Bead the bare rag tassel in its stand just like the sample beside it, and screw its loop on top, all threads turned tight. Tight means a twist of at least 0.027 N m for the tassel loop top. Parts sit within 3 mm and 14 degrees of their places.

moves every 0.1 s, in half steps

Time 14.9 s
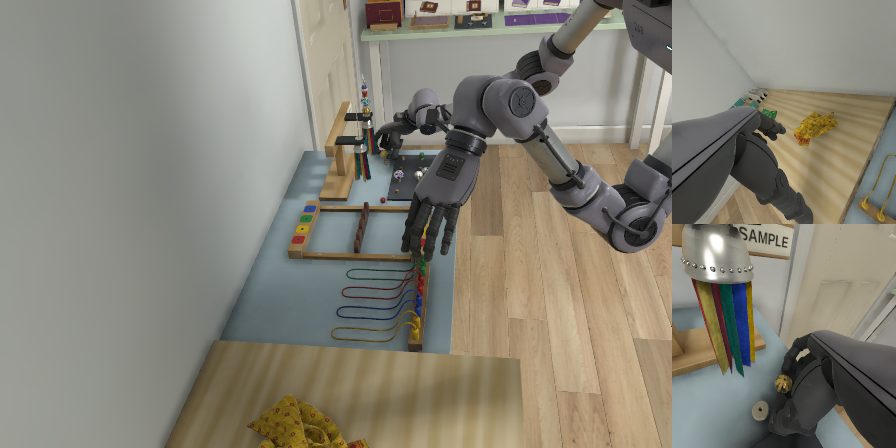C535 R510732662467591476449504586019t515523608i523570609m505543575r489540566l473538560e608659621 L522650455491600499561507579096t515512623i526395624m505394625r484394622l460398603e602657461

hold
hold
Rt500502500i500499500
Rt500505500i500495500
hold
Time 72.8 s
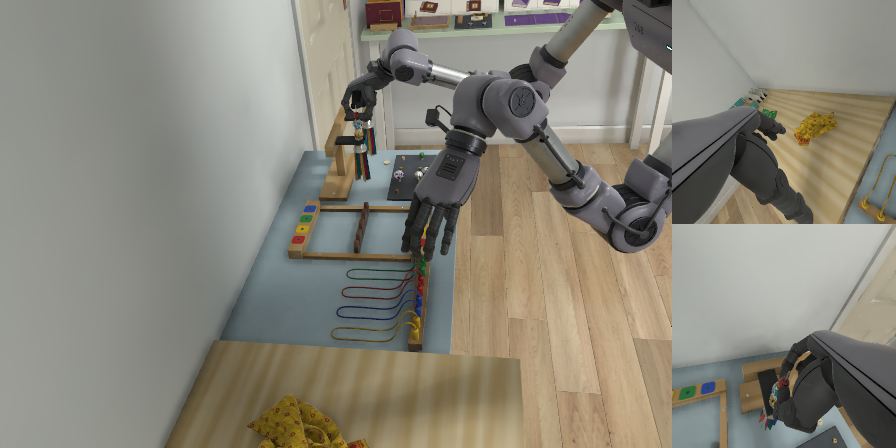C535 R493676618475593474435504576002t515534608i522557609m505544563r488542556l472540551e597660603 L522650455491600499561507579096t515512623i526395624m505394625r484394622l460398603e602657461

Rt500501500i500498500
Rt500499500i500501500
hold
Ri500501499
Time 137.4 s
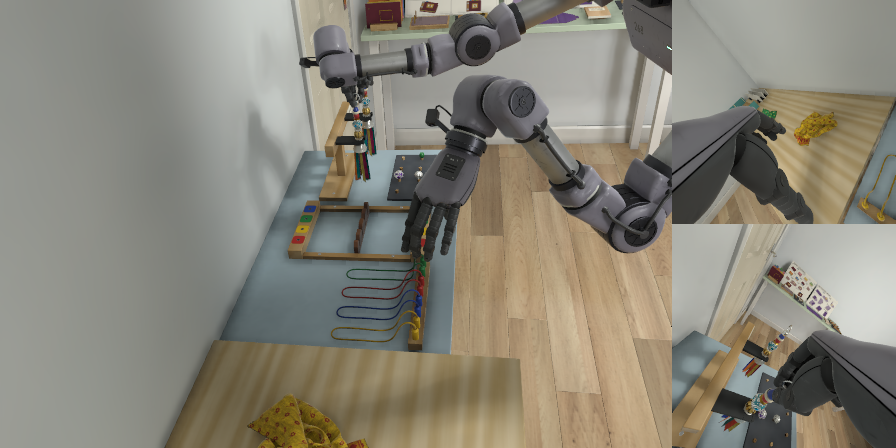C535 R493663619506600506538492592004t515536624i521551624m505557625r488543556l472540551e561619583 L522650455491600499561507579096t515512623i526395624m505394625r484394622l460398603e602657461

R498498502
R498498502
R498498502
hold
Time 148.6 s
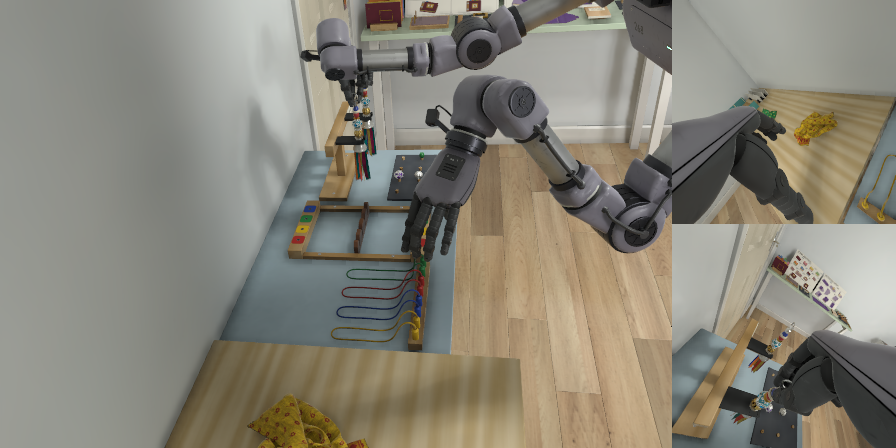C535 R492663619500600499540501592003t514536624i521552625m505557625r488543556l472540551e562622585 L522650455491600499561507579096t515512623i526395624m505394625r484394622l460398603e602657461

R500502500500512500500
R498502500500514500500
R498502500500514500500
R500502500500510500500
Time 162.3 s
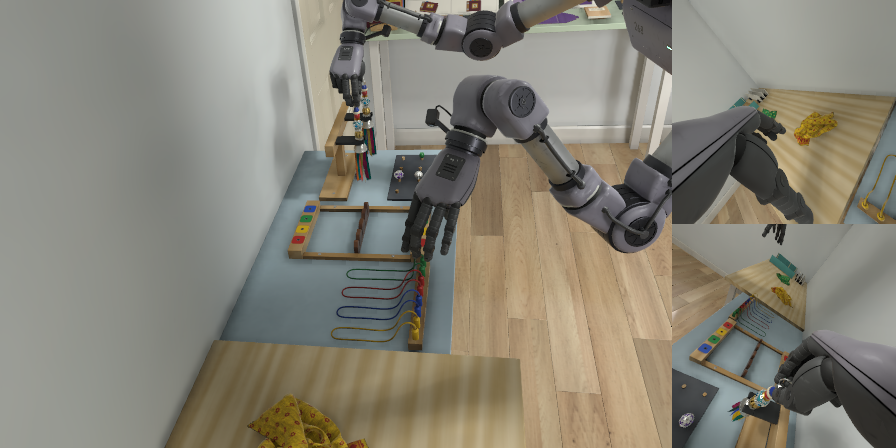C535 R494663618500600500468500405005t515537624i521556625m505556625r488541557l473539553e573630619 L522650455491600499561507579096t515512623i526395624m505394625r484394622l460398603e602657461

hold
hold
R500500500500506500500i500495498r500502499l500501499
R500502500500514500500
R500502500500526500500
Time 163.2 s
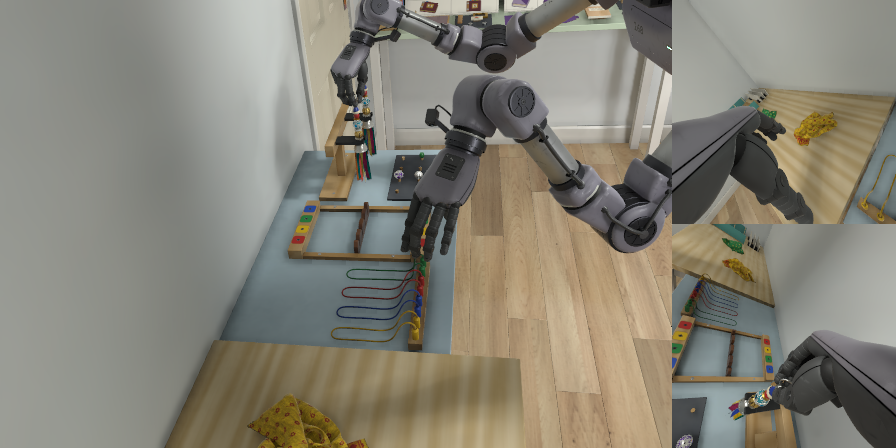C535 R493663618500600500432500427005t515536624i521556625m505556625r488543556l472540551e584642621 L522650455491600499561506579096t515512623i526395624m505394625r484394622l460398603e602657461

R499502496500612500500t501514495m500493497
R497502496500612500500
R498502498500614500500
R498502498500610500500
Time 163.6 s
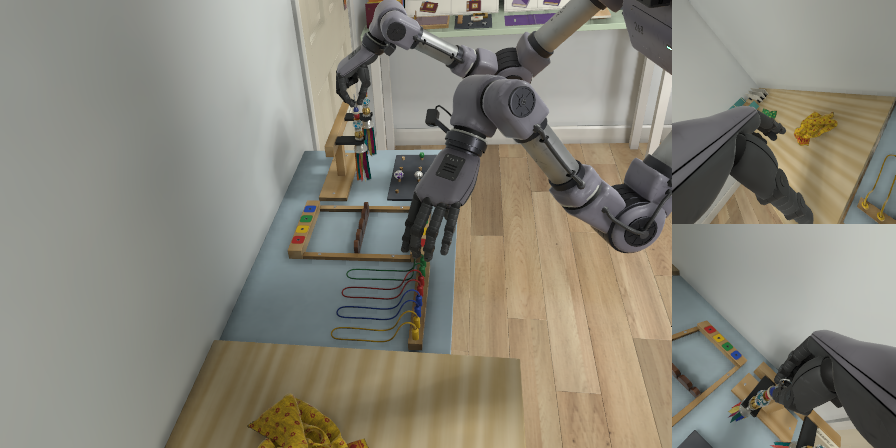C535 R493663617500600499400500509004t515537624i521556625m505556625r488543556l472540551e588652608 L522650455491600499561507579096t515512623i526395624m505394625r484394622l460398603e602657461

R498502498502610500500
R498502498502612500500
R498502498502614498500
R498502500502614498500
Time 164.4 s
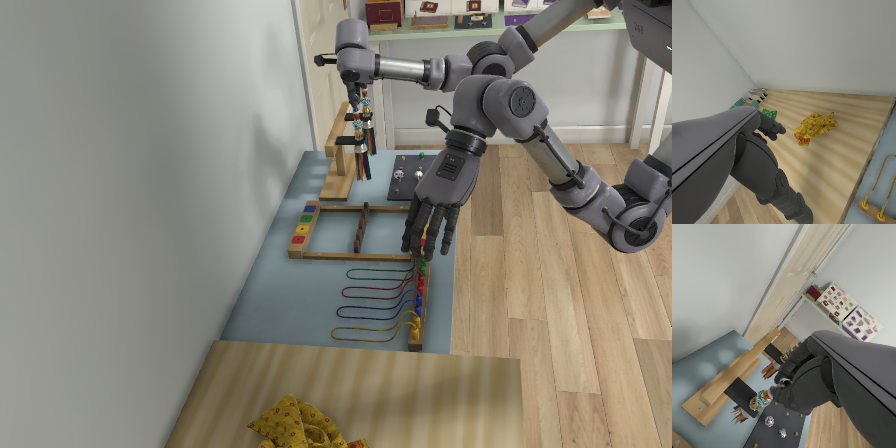C535 R492663618499600499514501599004t515537624i521556625m505556625r488543556l472540551e568633584 L522650455491600499561507579096t515512623i526395624m505394625r484394622l460398603e603657461

R502502502500564498500
R502502500500536500500
R502502500500514500500
hold
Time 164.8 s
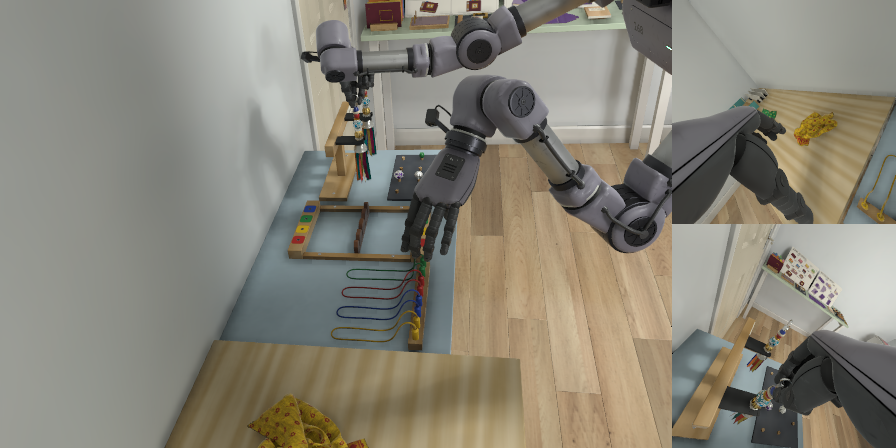C535 R492663618500600500543500590004t515537624i521556625m505556625r488543556l472540551e562622584 L522650455491600499561507579096t515512623i526395624m505394625r484394622l460398603e602657461

R500502500
hold
hold
Rt503513496
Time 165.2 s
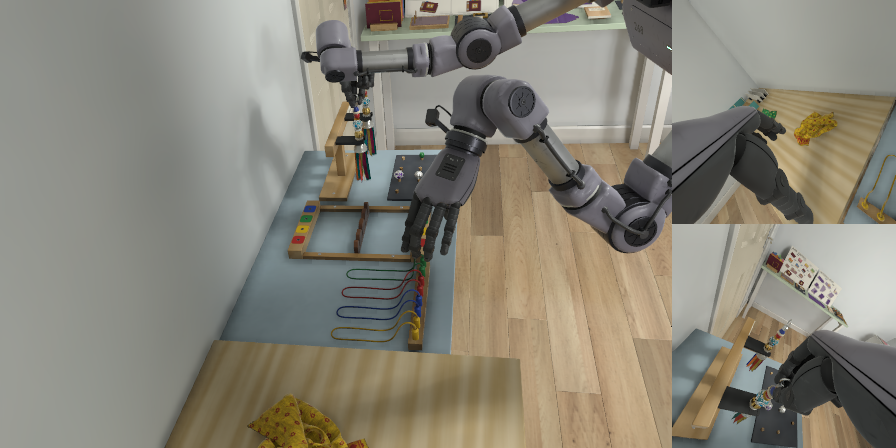C535 R492663618500600500544500590004t515537624i521556625m505556625r488543556l472540551e562621584 L522650455491600499561507579096t515512623i526395624m505394625r484394622l460398603e602657461

hold
Rt502510497i500495499m500494498
R500502500500498500500t500504499i500498499m500498499
R500502500500496500500t499500500i500500499m500501500
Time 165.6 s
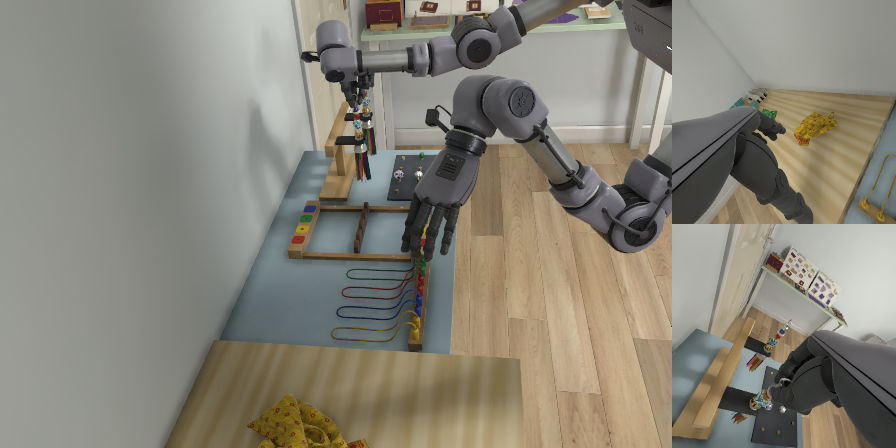C535 R492663618500600500543500590005t516536624i521556625m505556625r488543556l472540551e562621584 L522650455491600499561507579096t515512623i526395624m505394625r484394622l460398603e602657461

R500502502t499500500i500501500
R500500502500496500500t499500499i500501500m500501500
R503500504500494500500t500499499i500501500m500502500
R502500502500488500500t500497500i500503500m500504500
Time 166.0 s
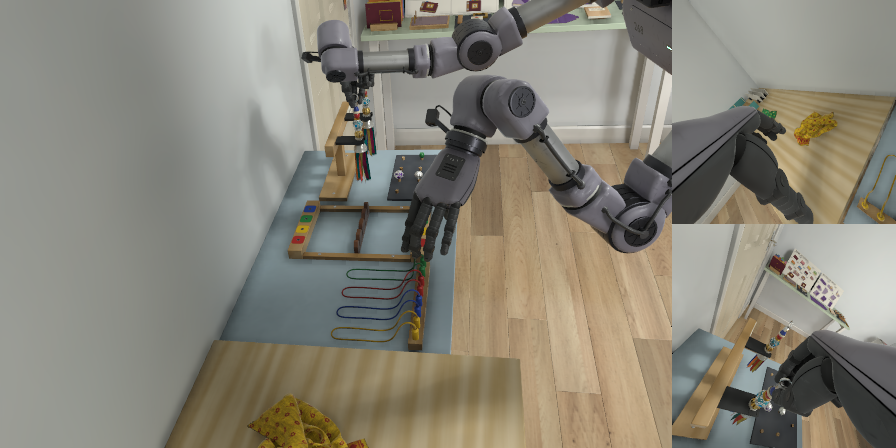C535 R493663618500600500541500591008t515535624i521557625m505558625r488543556l472540551e563623584 L522650455491600499561507579096t515512623i526395624m505394625r484394622l460398603e602657461

R500500502500472500500t500495500i501506500m500507500r500499503l500499502
R498500500500452500500m500505500r500497506l500499504
R500500498500426500500m500502500r500497506l500499505
R499500496498402500500r500498506l500499505
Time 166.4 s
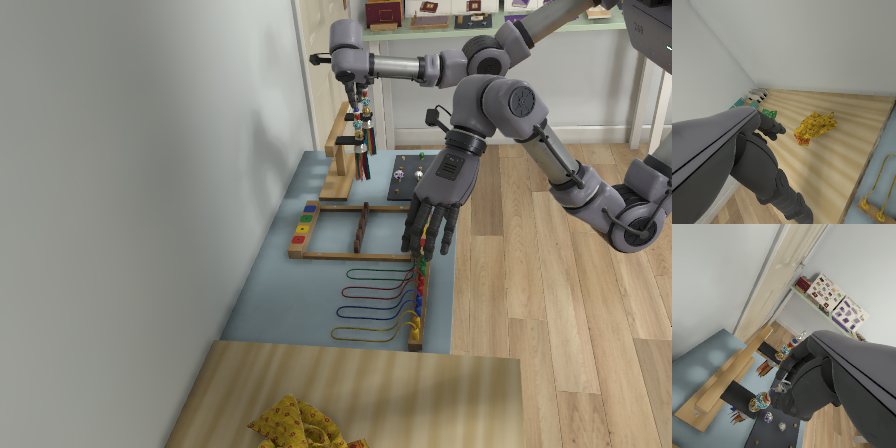C535 R492663619500600500507500600019t515530624i522563625m505564625r489541561l473539554e569635585 L522650455491600499561506579096t515512623i526395624m505394625r484394622l460398603e602657461

R502500498500392500500r500500505l500499504
R502500500500390502500r500500503l500499503
R502500500500390502500r500500502l500499502
R502498498500392500500
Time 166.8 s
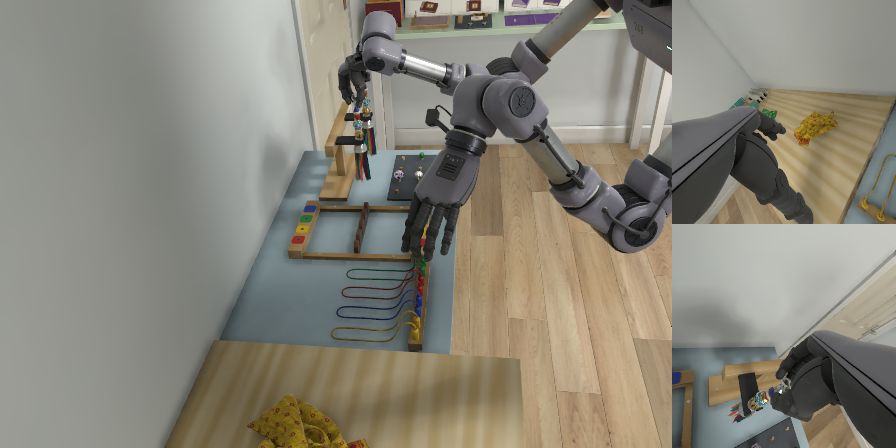C535 R493663618500600500434500575019t515530624i522563625m505564625r489540566l473538559e582650591 L522650455491600499561506579096t515512623i526395624m505394625r484394622l460398603e602657461

R500498498500390500500
R500498500498390500500
R502500500498388500500
R502498500498388500500
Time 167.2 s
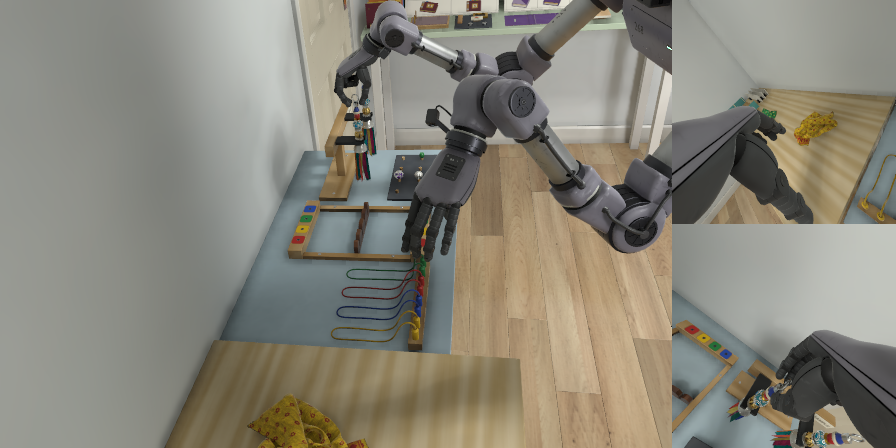C535 R493663618501600501401500515019t515530624i522563625m505564625r489540566l473537559e588652608 L522650455491600499561506579096t515512623i526395624m505394625r484394622l460398603e602657461

R500498500498390500500
R500498502498392500500
R500498502498390498500
R501498504498394498500
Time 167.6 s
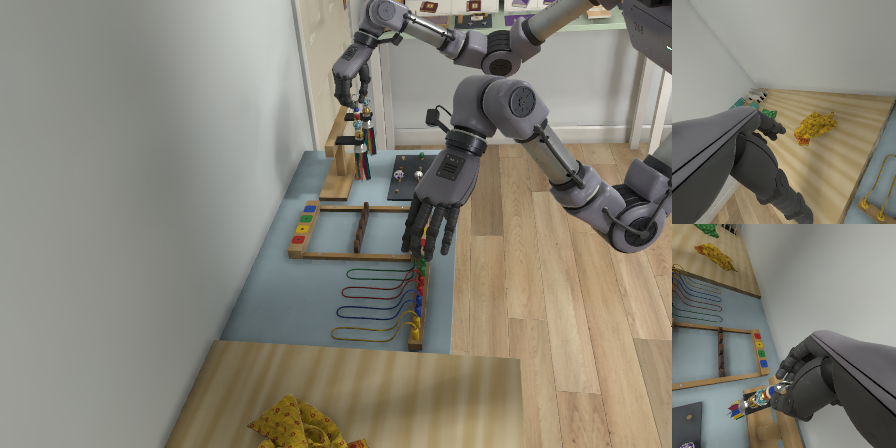C535 R493663618500600501428501431019t515530624i522563625m505564625r489540566l473537559e583642620 L522650455491600499561506579096t515512623i526395624m505394625r484394622l460398603e602657461

R500496502496414499500
R502498502498438500500
R502500500500466500500
hold
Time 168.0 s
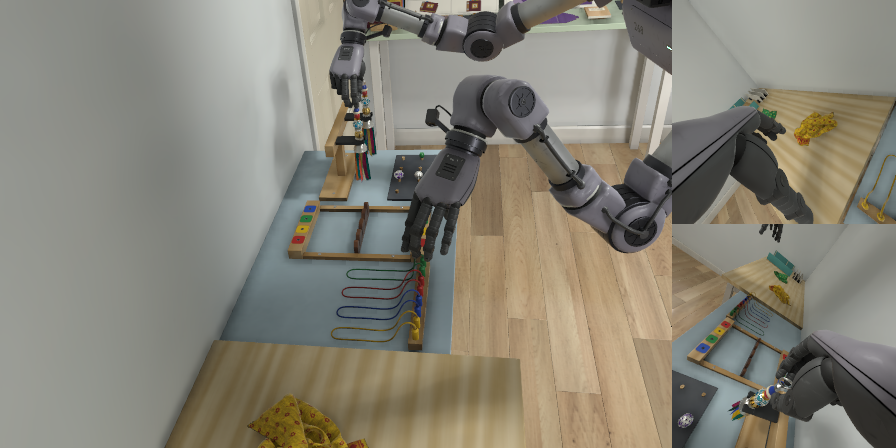C535 R494663618500600500468500405019t515530624i522563625m505564625r489540566l473537559e573630619 L522650455491600499561507579096t515512623i526395624m505394625r484394622l460398603e602657461

hold
hold
Rt500502500i500498500m500497500
Rt500504500i500496500m500495500
Rm500495500
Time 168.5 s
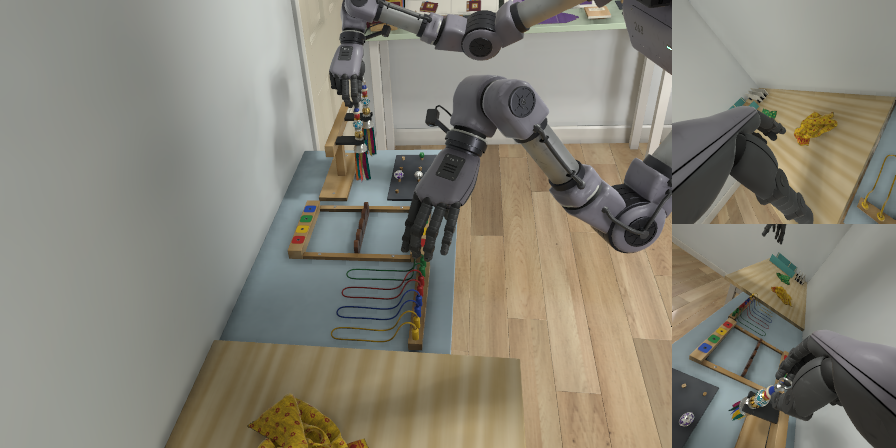C535 R494663618500600500468500405015t515532624i522562625m505561625r489540566l473537559e573630619 L522650455491600499561507579096t515512623i526395624m505394625r484394622l460398603e602657461

Rt500503500i500496500m500495500
Rt500503500i500496500m500495500
Rt500503500i500496500m500495500
Rt500499500i500496500m500497500
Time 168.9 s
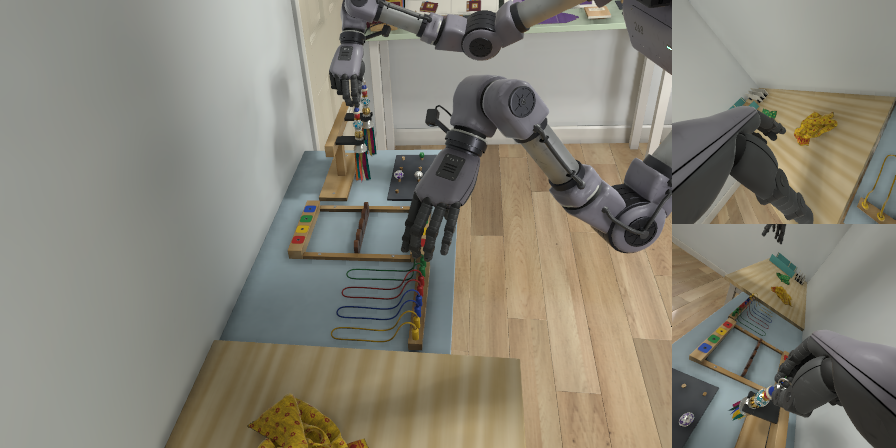C535 R494663618500600500468500405008t515534624i521558625m505556626r489540566l473537559e573630619 L522650455491600499561507579096t515512623i526395624m505394625r484394622l460398603e602657461

Rt500503499i500499500m500498499
Rt501509497i500498498m500497497r500500498l500500498
Rt502515495i500496498m500495497r500500497
Ri500495498r500500497l500500497
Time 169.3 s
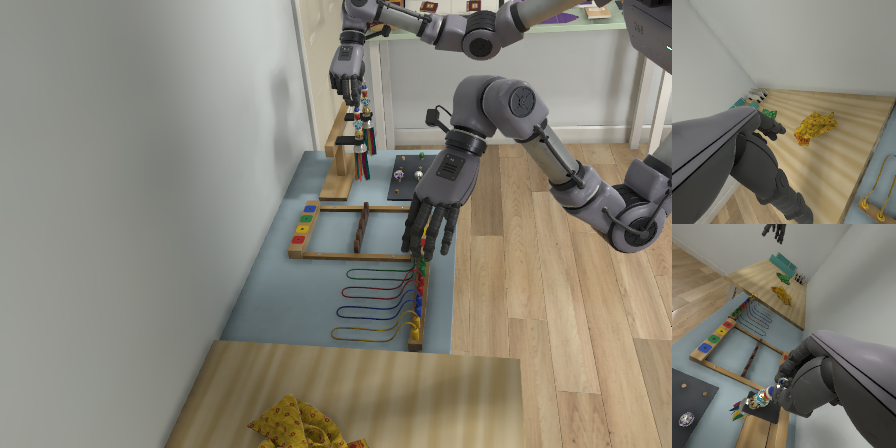C535 R494663618500600500468500405005t515536624i521557625m505555625r489540564l473537558e573630619 L522650455491600499561507579096t515512623i526395624m505394625r484394622l460398603e602657461

Rt501512496i499494498r500500497
R500500498i499493497m500494497r500500497l500500498
Rr500500497l500500498
Rr500500497l500500498
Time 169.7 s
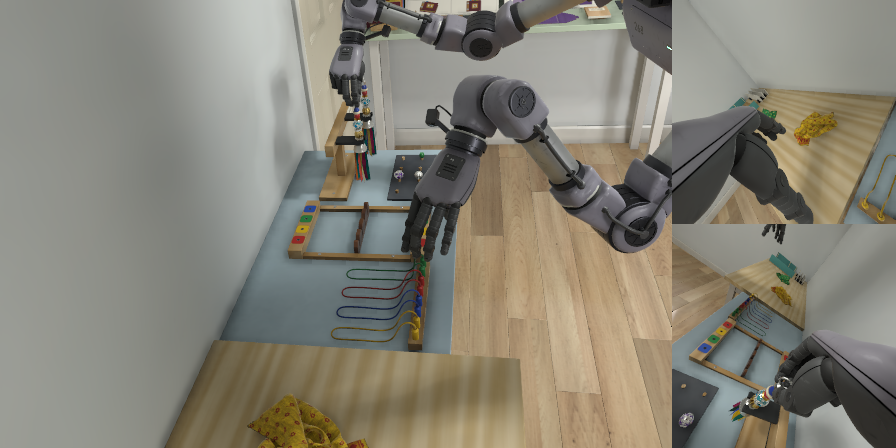C535 R494663618500600500468500405004t515536623i521557625m505554625r489540561l473537555e573630618 L522650455491600499561507579096t515512623i526395624m505394625r484394622l460398603e602657461

hold
Rr500501497l500501498
hold
hold
Rr500501499l500501499
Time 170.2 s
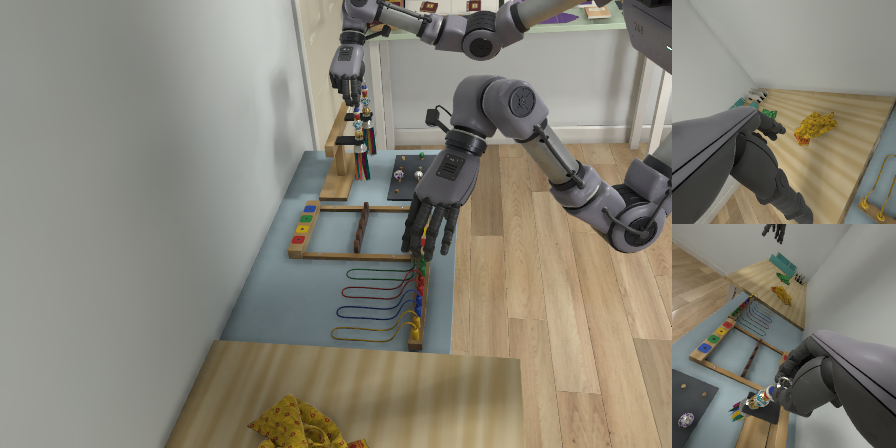C535 R494663618500600500468500405004t515536623i521557625m505554625r488541557l473539552e573630618 L522650455491600499561507579096t515512623i526395624m505394625r484394622l460398603e602657461

hold
R500500500500504500500
R500500500500510500500r500501499l500501499
R500500500500520500500
R500502500500532500500
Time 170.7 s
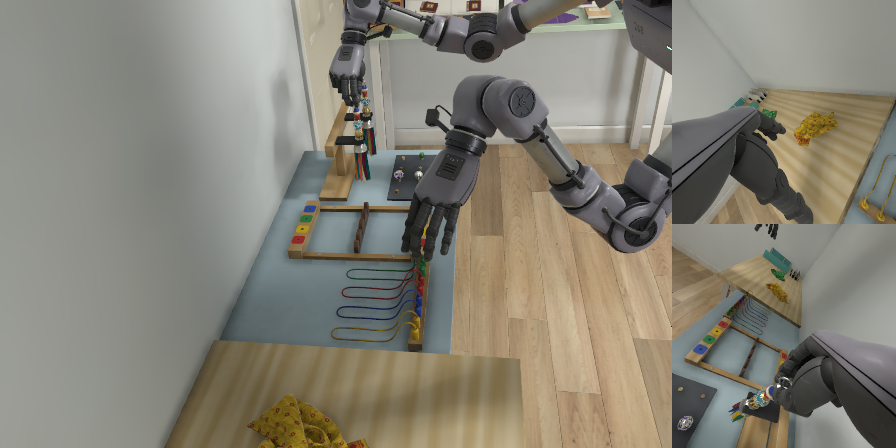C535 R493663618500600500461500408004t515536623i521557625m505554625r488543556l472540551e575632619 L522650455491600499561506579096t515512623i526395624m505394625r484394622l460398603e602657461

R500502500500556500500
R500502500500586500500
R502502500500602500500
R502502498498608500500
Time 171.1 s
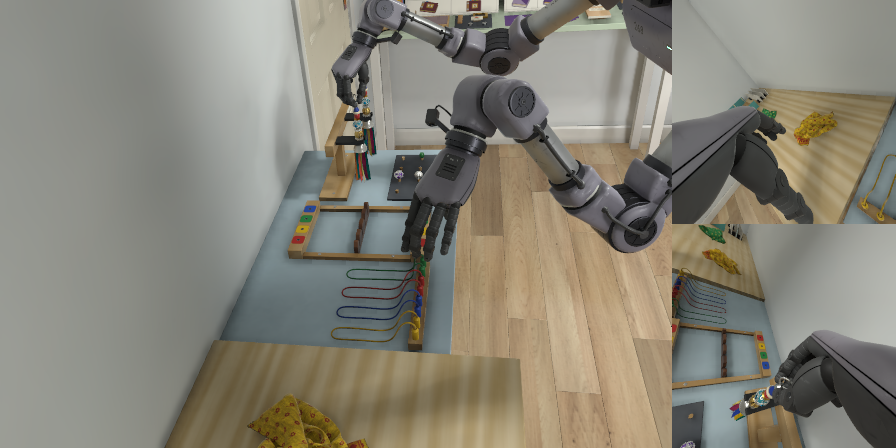C535 R494663618500600500417501444004t515536623i521557624m505554625r488543555l472540551e585644620 L522650455491600499561506579096t515512623i526395624m505394625r484394622l460398603e602657461

R500502498500608500500
R498502498500610500500
R498502498500612500500
R500502498502612500500
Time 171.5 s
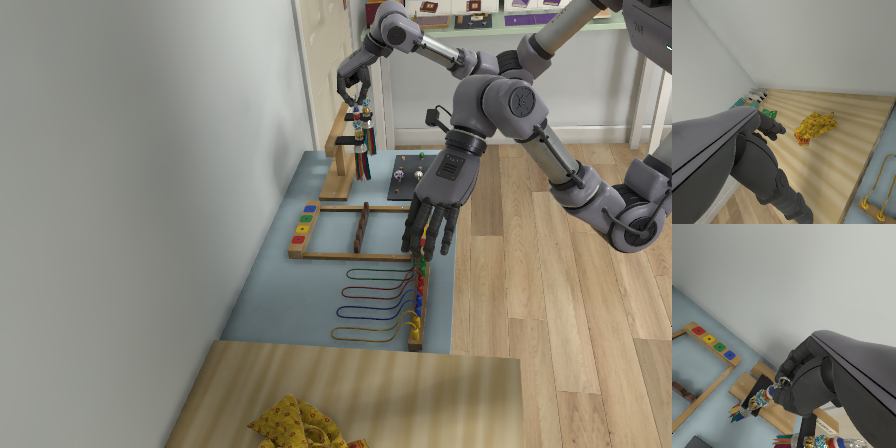C535 R493663618500600499401500510004t515536623i521557624m505554625r488543555l472540551e588653605 L522650455491600499561507579096t515512623i526395624m505394625r484394622l460398603e602657461

R500502498502608498500
R500502498502610498500
R498502500502610498500
R498502498502612498500
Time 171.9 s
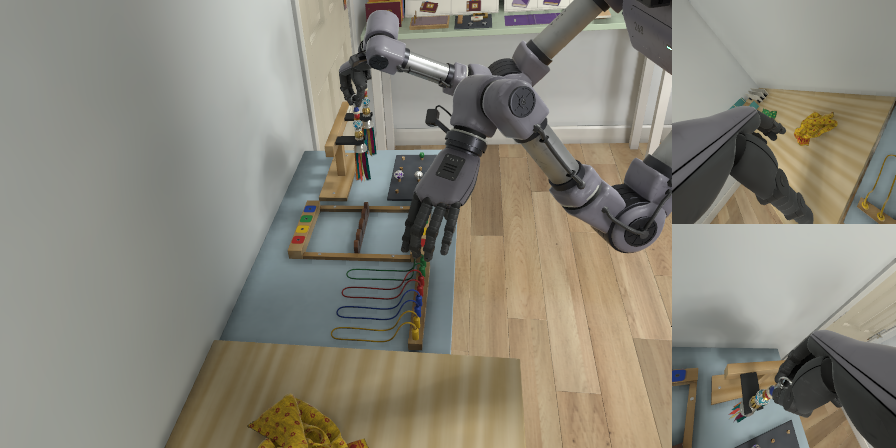C535 R493663618499600499438501578004t515536623i521557624m505554625r488543555l472540551e581649589 L522650455491600499561507579096t515512623i526395624m505394625r484394622l460398603e602657461

R500502498502612498500
R500502498502612498500
R500502500501598496500
R502500500499576496500t500512496m500496498
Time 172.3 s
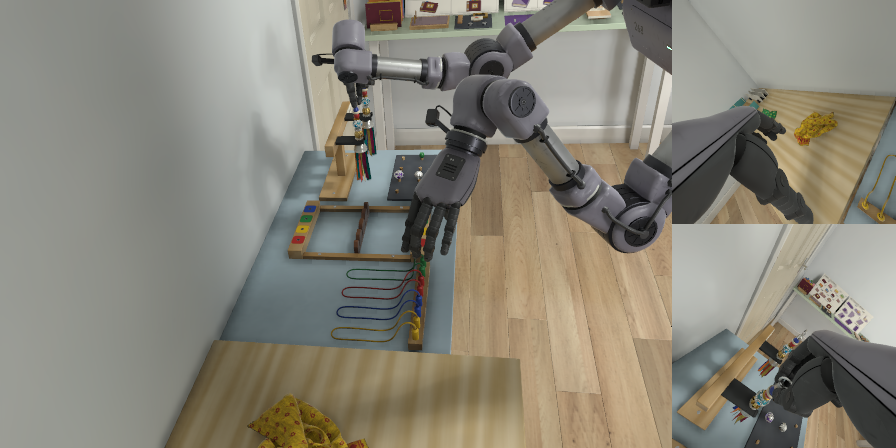C535 R493663618499600500521500598004t515536623i521557624m505554624r488543555l472540551e567631584 L522650455491600499561507579096t515512623i526395624m505394625r484394622l460398603e603657461

R502500500500544498500
R502502500500520500500
hold
hold
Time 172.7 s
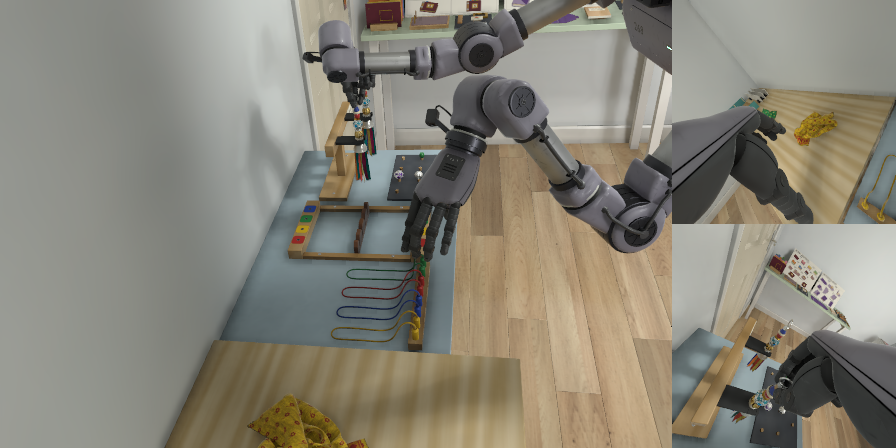C535 R493663618500600500541500591004t514536623i521557624m505555625r488543555l472540551e563624584 L522650455491600499561507579096t515512623i526395624m505394625r484394622l460398603e602657461

hold
hold
R500500500500498500500t502510497i500494498
Rt501505498i500497499m500498499
R500500502500496500500t499500500i500501500m500501500
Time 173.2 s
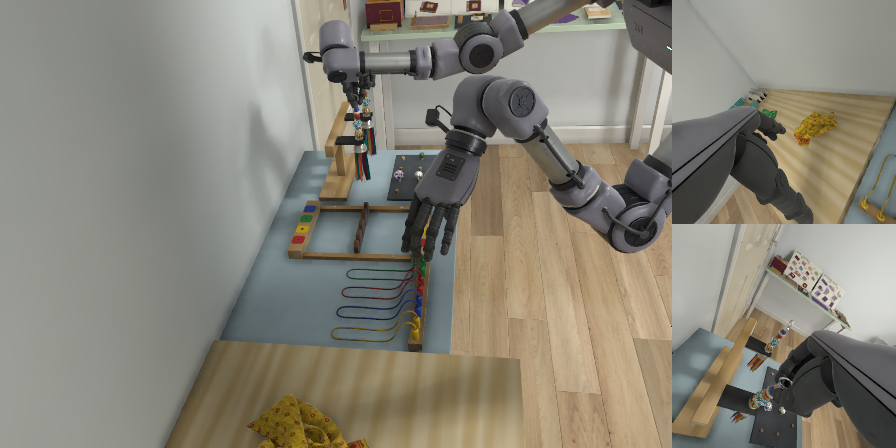C535 R493663618500600500540500592005t515536623i521557624m505555625r488543555l472540551e563624584 L522650455491600499561506579096t515512623i526395624m505394625r484394622l460398603e602657461

R498500502t500499500
R498500502500496500500i500501500m500501500
R496500503500490500500t500499500i500501500m500501500
R498500502500472500500t500498500i500502500m500502500
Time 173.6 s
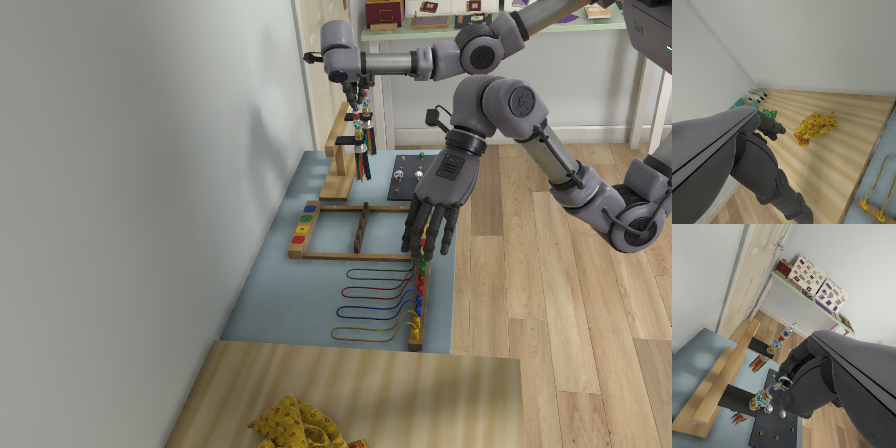C535 R492663618500600500534500594009t514534624i522559625m505557625r488543555l472540551e564625584 L522650455491600499561507579096t515512623i526395624m505394625r484394622l460398603e602657461

R498500500500452500500t500497500i500503500m500504500
R500502498500426500500i500502500m500503500
R500500498500404500500m500503500r500499503l500499502
R502500498500394500500i500501500m500503500r500498504l500499503
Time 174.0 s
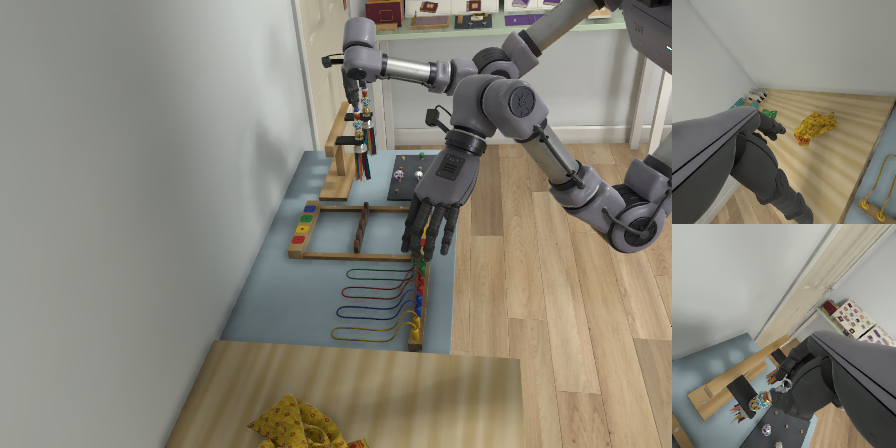C535 R492663618500600499476501597014t514532624i522561625m505560625r488542557l472539552e573640585 L522650455491600499561506579096t515512623i526395624m505394625r484394622l460398603e602657461

R502500498500392502500r500498506l500499504
R502498498500390502500r500499505l500499504
R502498500500394500500i500501501m500501501r500500504l500499504
R500498500500392500500
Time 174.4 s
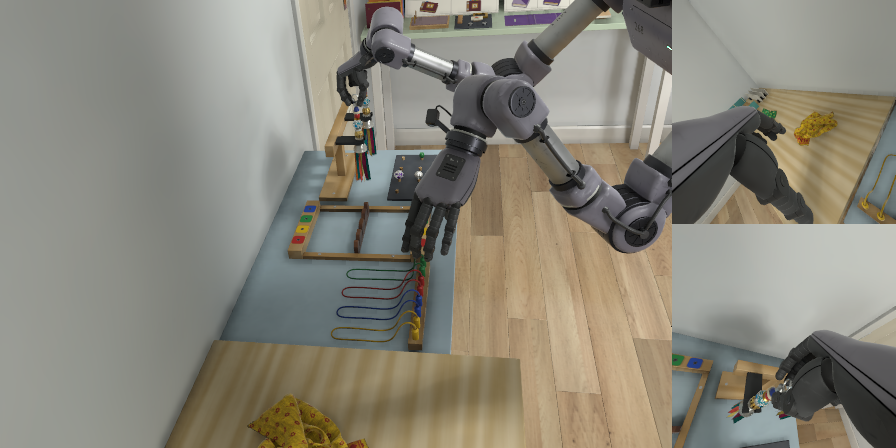C535 R493663618500600500420500559016t514531624i522562625m505563625r489540563l473538557e584652595 L522650455491600499561506579096t515512623i526395624m505394625r484394622l460398603e602657461

R500500500500390500500
R502500500498390500500
R502498500498390500500t501499501r500499501
R502498500498392500500l500500501
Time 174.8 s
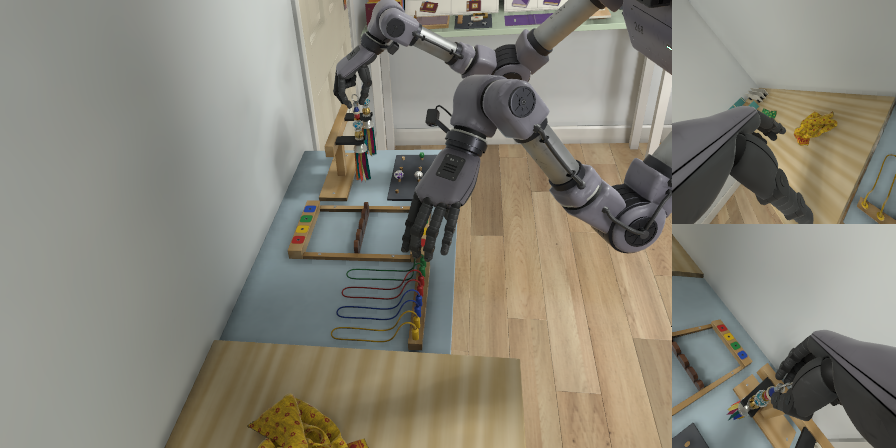C535 R493663618500600501403500474017t515531624i522563626m505563626r489540564l473538558e588650613 L522650455491600499561506579096t515512623i526395624m505394625r484394622l460398603e602657461

R502498500498392498500r500500502
R500498502496392499500i500501500
R501498504496394499500r500500501l500500501
R500498502498414498500
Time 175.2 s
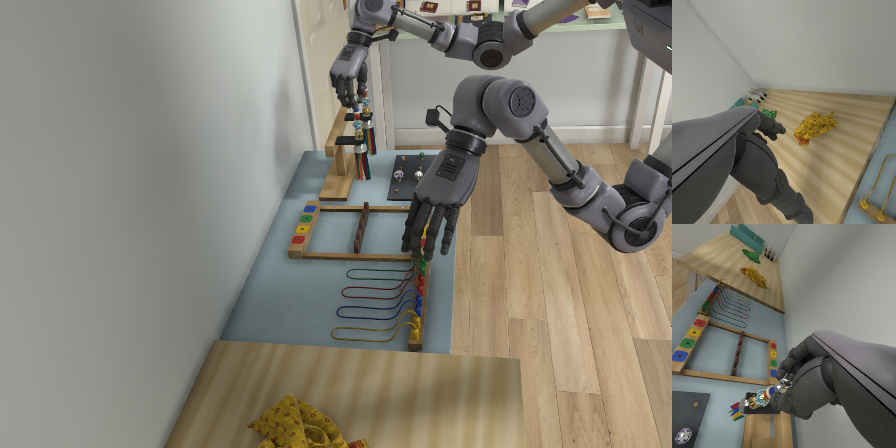C535 R493663618500600500449500414018t515530625i522564626m505563626r489540566l473538559e580638620 L522650455491600499561507579096t515512623i526395624m505394625r484394622l460398603e602657461

R500498500498438500500
R502498500500466500500
R502498502500488500500
hold
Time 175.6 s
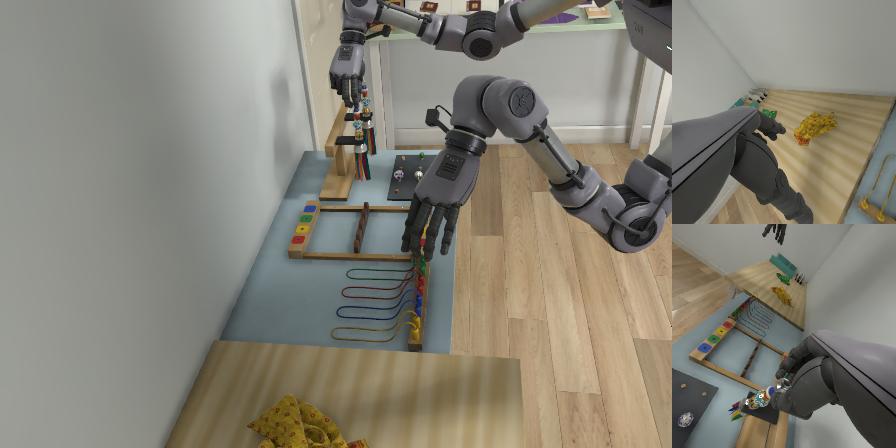C535 R494663618499600500468500405018t515530625i522564626m505563626r489540566l473538559e573630619 L522650455491600499561507579096t515512623i526395624m505394625r484394622l460398603e602657461

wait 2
Rt500503500i500497500m500497500
Rt500506500i499494500m500494500
Ri499494500
Rt500505500i499494500m500494500
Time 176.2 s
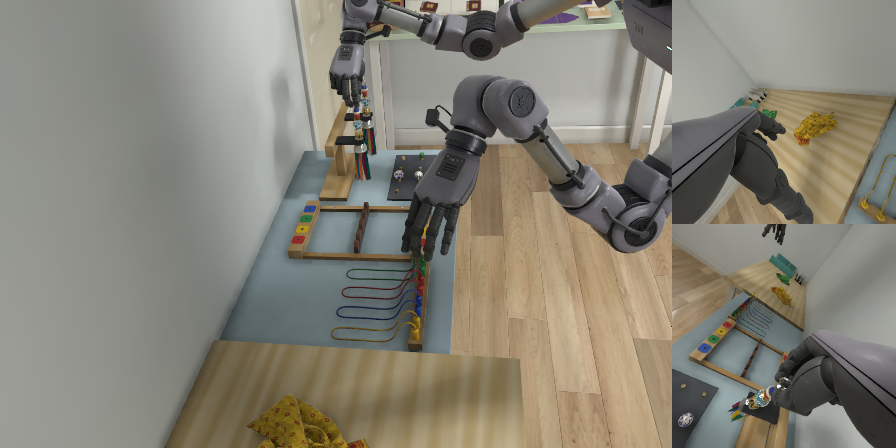C535 R494663618500600500468500405009t515535625i521559626m505558626r489540566l473538559e573630619 L522650455491600499561507579096t515512623i526395624m505394625r484394622l460398603e602657461

Rt500501500i499493500m500494500
Rt500503499i500498499m500498499
Rt501509497i500496498m500498498r500500499l500500499
Rt502516495i500496497m500496497r500500497l500500497
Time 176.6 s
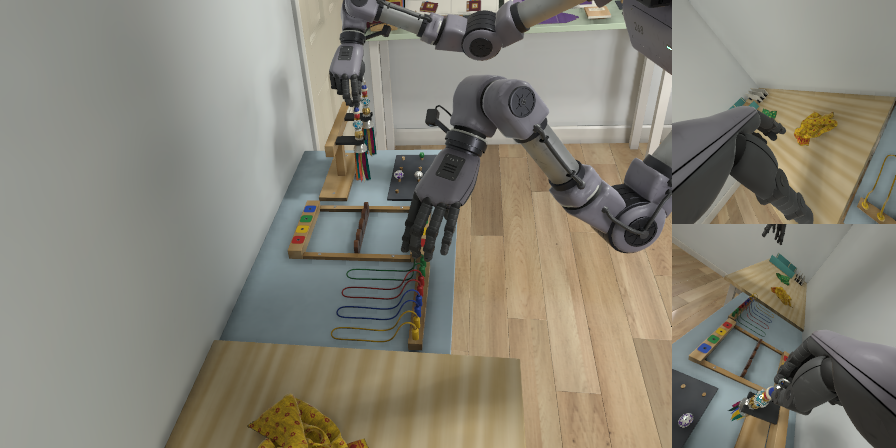C535 R494663618500600500468500405007t515535625i521556626m505556626r489540565l473538559e573630619 L522650455491600499561507579096t515512623i526395624m505394625r484394622l460398603e602657461

Rt502517494i499493497m500494496
R500500500i499492497m500493497r500500497l500500498
Rt501514495i499491497r500500497l500500498
Rl500500498
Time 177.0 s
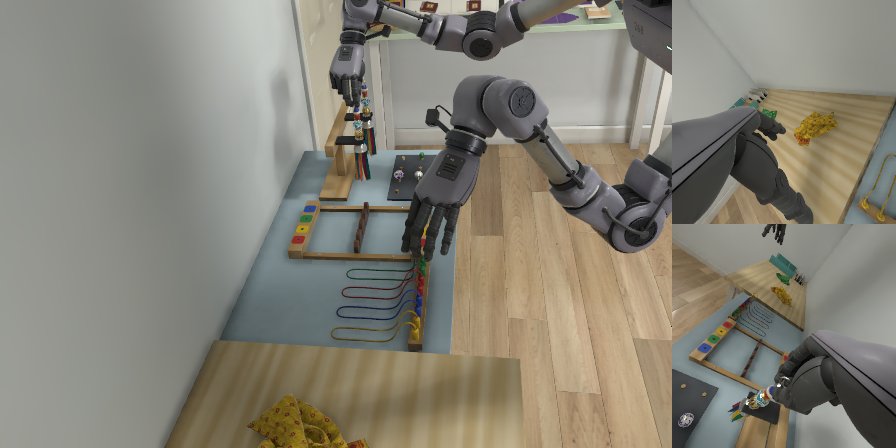C535 R494663618500600500468500405004t515537624i521557626m505556625r489540562l473538556e573630619 L522650455491600499561507579096t515512623i526395624m505394625r484394622l460398603e602657461

Rr500500497l500500498
hold
Rr500501497l500501498
hold
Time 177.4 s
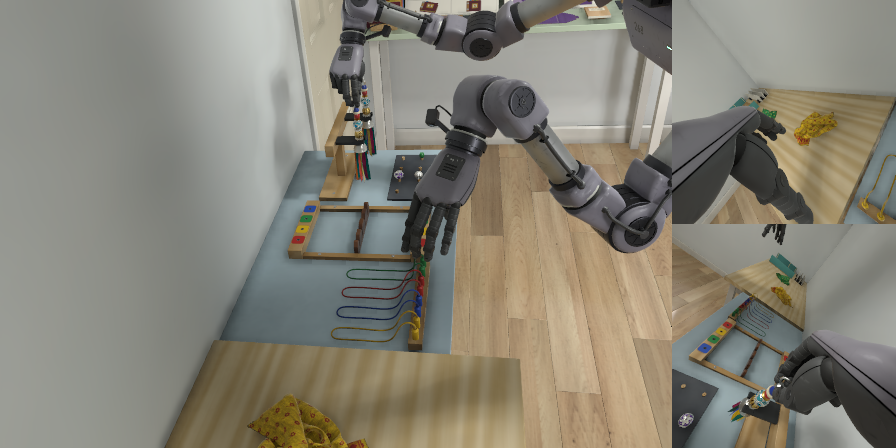C535 R494663618500600500468500405004t515537624i521557626m505556625r489540558l473538554e573630619 L522650455491600499561507579096t515512623i526395624m505394625r484394622l460398603e602657461

hold
R500500500500506500500r500501499l500501498
R502502500500514500500
R502502500500526500500
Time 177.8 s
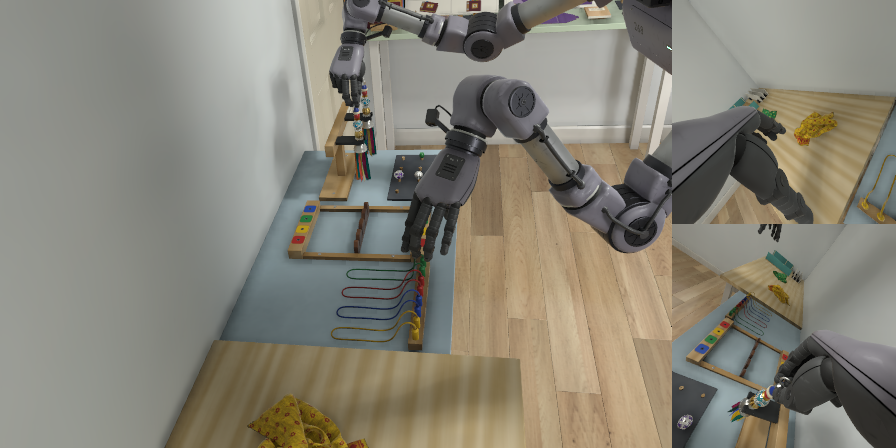C535 R494663618500600500464500407004t515537624i521557626m505556625r488542557l472540551e575632619 L522650455491600499561506579096t515512623i526395624m505394625r484394622l460398603e602657461

R500502500500540500500r500501499l500501499
R500502500500566498500
R502502498500592498500
R501504496500604500500
